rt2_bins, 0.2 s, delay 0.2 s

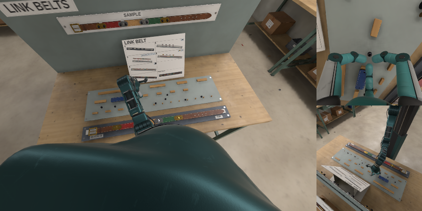R 466 321 28, 0 0 -100, -97 -23 0, 16, tips 0 -16 136, 14 8 136, -14 8 136. Base. Head 19 62. Camera 90 21 743, 44 15 -89, 33 -95 0

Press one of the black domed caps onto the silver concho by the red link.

0 128 128 118 128 128 128 227 128 128 128 128 128 128 128 128 128 128 128 128 128 128
